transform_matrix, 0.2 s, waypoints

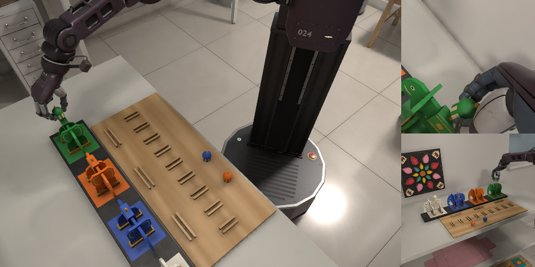R 498 -607 936, -2 1 -100, 92 -39 -2, 19, tips 12 25 104, 19 57 105, 6 56 105, -9 35 50, -18 34 45. Base. Camera 909 -85 1536, -59 -19 -79, -29 96 -1
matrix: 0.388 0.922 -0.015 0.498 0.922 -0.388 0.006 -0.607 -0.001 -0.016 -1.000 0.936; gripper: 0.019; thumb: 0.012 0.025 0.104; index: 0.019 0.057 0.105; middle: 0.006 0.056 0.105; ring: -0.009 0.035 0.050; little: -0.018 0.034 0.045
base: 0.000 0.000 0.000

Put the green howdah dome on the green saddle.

matrix: 0.379 0.924 -0.041 0.495 0.924 -0.380 -0.029 -0.608 -0.042 -0.027 -0.999 0.931; gripper: 0.004; thumb: 0.012 0.029 0.103; index: 0.019 0.055 0.104; middle: 0.006 0.054 0.104; little: -0.018 0.033 0.045
